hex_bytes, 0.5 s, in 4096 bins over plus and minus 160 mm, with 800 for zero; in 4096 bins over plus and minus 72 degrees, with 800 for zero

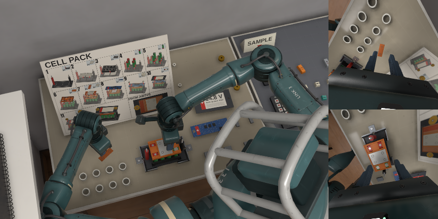R 30 1221 496, 0 100 0, -20 0 98, 62. L -201 1259 471, 0 100 -1, -73 0 69, 33. Base. Camera 2144, 1 90 44, 100 -2 0

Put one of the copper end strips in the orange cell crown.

4F1B7489D80B800A48B327487B59EF800800800B28800800800
